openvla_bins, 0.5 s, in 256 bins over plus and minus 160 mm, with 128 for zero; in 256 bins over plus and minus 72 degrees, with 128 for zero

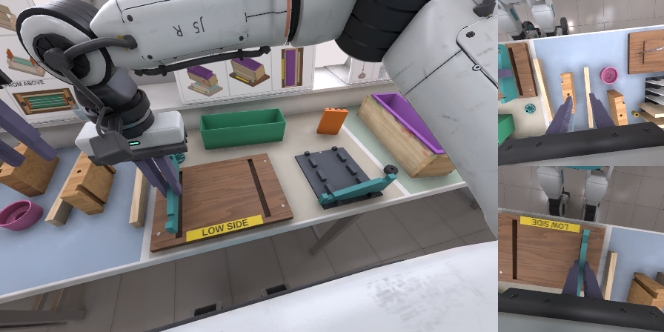R -164 49 366, 0 64 77, -97 18 -15, 11. L -408 -20 324, 0 64 77, -96 21 -18, 42. Base. Head -13 50. Camera 379, 0 -64 -77

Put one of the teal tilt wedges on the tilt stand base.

128 135 136 128 128 128 0 128 128 128 128 128 128 84 128 128 128 128 128
